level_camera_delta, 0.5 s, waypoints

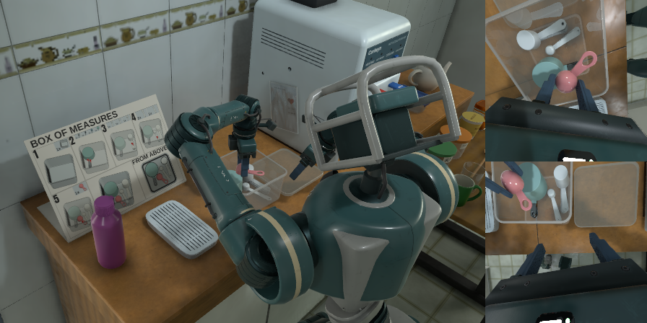R 229 796 1066, -34 91 24, 58 1 81, 86. L 53 819 1083, 1 100 1, 20 0 -98, 40. Base. Camera 956, 4 59 80, 100 -6 0

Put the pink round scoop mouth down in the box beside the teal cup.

R500500500 L520527507493504507490 B500500500
